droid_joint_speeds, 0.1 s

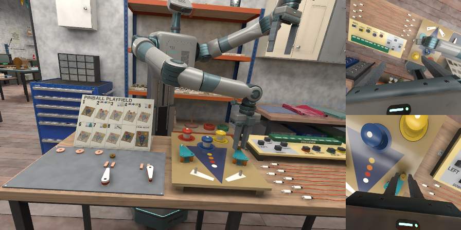R joints 74 3 -92 67 -103 82 -103, 657 55 88, -1 0 -100, 20 98 0, 34. L joints 120 35 -97 83 -67 103 -130, 631 232 533, 0 0 -100, 0 -100 0, 128. Torso joints 834. Base. Camera 1130 -598 452, -82 48 -30, 48 87 7

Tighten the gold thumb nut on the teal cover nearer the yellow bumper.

[0.00, 0.00, 0.00, 0.01, 0.00, 0.00, 0.01, 1.00, 0.00, 0.00, 0.00, 0.01, 0.00, 0.00, 0.01, 0.00, 0.000, 0.000, 0.000, 0.00]
